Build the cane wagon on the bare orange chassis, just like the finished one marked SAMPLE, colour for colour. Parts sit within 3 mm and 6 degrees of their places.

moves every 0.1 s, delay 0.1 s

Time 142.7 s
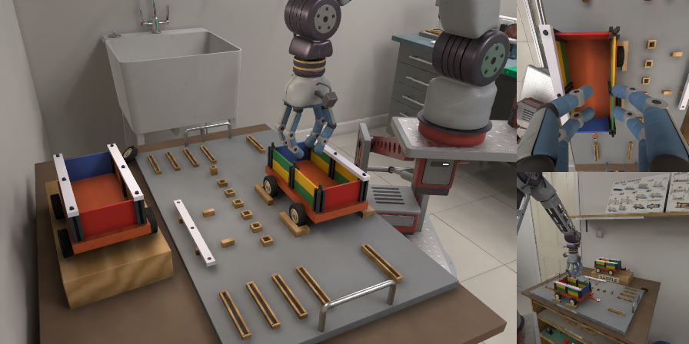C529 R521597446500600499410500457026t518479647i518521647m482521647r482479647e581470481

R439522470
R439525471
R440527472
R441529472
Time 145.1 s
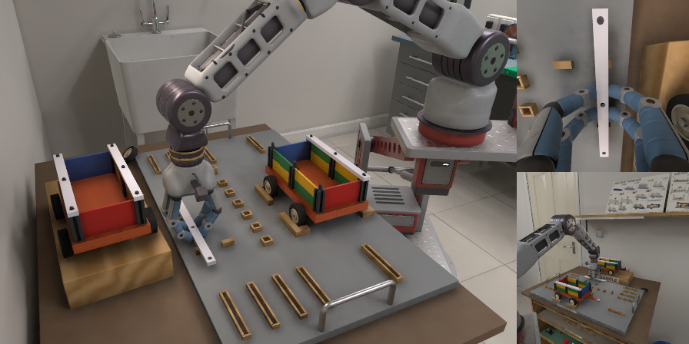C529 R470628420500600500410499457010t518487646i518513646m482513646r482487646e540516460

R528460513
R543457521
R551461525
R556467528
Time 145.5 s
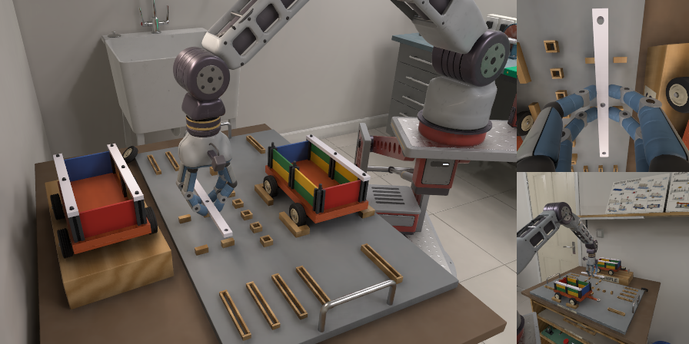C529 R479614425499600499410499457010t518487646i518513646m482513645r482487646e549500464

R559473529
R561478530
R561484530
R554492526
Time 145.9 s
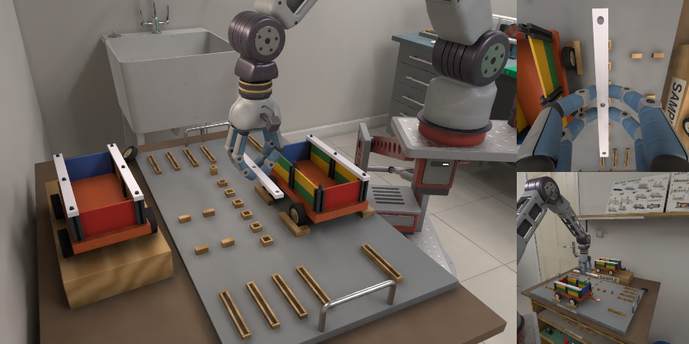C529 R502602437499600499410498457010t518487646i518513646m482513645r482487646e567480474

R540502520
R524507512
R511505505
hold
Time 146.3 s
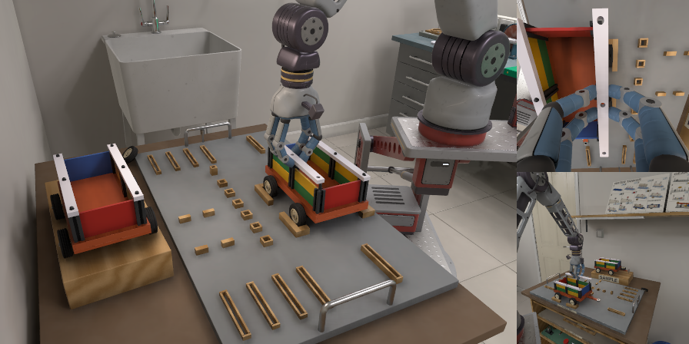C529 R519602446499600499410499457010t518487646i518513646m482513645r482487646e577472479

hold
hold
R499503500500500499500
R500505500500500498500
